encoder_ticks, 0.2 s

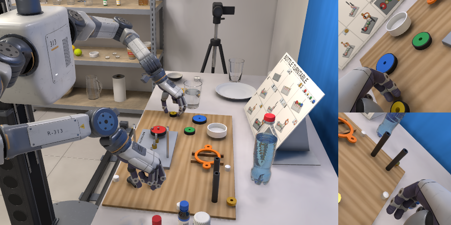R joints 55 80 -70 127 49 -55 49, 470 -310 102, 0 0 -100, 99 14 0, 22, tips 15 29 124, 24 66 125, 6 66 125, -10 40 66, -21 39 60. L joints 50 69 -77 124 34 -53 57, 468 253 30, 0 0 -100, -98 21 0, 42, tips 15 -18 124, 24 -76 125, 6 -75 125, -10 -40 66, -21 -39 60. Torso joints 647. Camera 632 -1004 689, -13 88 -46, 99 14 0
2671,2954,1253,3488,2606,1423,2606,22,15,29,124,24,66,125,6,66,125,-10,40,66,-21,39,60,2617,2836,1175,3456,2433,1440,2695,42,15,-18,124,24,-76,125,6,-75,125,-10,-40,66,-21,-39,60,647

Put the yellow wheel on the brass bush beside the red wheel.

2671,2954,1253,3488,2606,1423,2606,22,16,29,124,24,66,125,6,66,125,-10,40,66,-21,39,59,2611,2833,1174,3450,2426,1446,2698,42,15,-18,124,23,-76,125,6,-75,125,-11,-41,66,-22,-39,59,647
